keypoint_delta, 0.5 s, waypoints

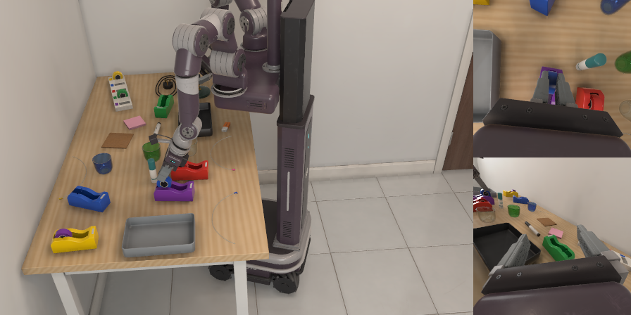R -246 962 1947, -73 7 -68, -64 -42 64, 94. L -293 1020 1312, -51 86 2, 6 1 100, 18. Base. Camera 1895, -2 59 81, 100 4 0

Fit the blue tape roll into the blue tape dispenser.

R500500500 L462417496497498484499499519 B500500500
